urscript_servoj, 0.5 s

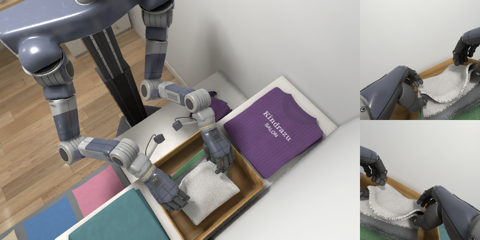R joints 28 49 -50 95 20 -61 36, 642 -95 515, 43 26 -86, 89 4 45, 32, tips 15 23 124, 21 71 126, 4 70 125, -13 71 122, -28 73 109. L joints -43 44 40 95 -11 -65 -4, 637 51 514, 44 -26 -86, -89 -2 -45, 32, tips 15 -23 124, 21 -70 125, 4 -70 125, -12 -71 121, -28 -73 110. Torso joints 811. Base. Camera 677 -123 1286, -30 22 -93, 59 80 0
servoj([0.4894, 0.8580, -0.8772, 1.6636, 0.3491, -1.0719, 0.6211]) # right
rq_move(170) # right
set_thumb([0.015, 0.023, 0.124]) # right
set_index([0.021, 0.071, 0.126]) # right
set_middle([0.004, 0.070, 0.125]) # right
set_ring([-0.013, 0.071, 0.122]) # right
set_little([-0.028, 0.073, 0.109]) # right
servoj([-0.7447, 0.7749, 0.6969, 1.6586, -0.1998, -1.1314, -0.0758]) # left
rq_move(170) # left
set_thumb([0.015, -0.023, 0.124]) # left
set_index([0.021, -0.070, 0.125]) # left
set_middle([0.004, -0.070, 0.125]) # left
set_ring([-0.012, -0.071, 0.121]) # left
set_little([-0.028, -0.073, 0.110]) # left
set_torso([0.811])
set_base([0.000, 0.000, 0.0000])

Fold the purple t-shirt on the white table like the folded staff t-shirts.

servoj([0.4919, 0.8579, -0.8753, 1.6815, 0.3492, -1.0882, 0.6237]) # right
rq_move(134) # right
set_thumb([0.015, 0.015, 0.124]) # right
set_index([0.021, 0.078, 0.126]) # right
set_middle([0.004, 0.078, 0.126]) # right
set_ring([-0.013, 0.079, 0.122]) # right
set_little([-0.028, 0.081, 0.109]) # right
servoj([-0.7487, 0.7744, 0.6949, 1.6765, -0.2022, -1.1479, -0.0738]) # left
rq_move(129) # left
set_thumb([0.015, -0.015, 0.124]) # left
set_index([0.021, -0.079, 0.125]) # left
set_middle([0.004, -0.079, 0.125]) # left
set_ring([-0.012, -0.079, 0.122]) # left
set_little([-0.027, -0.082, 0.110]) # left
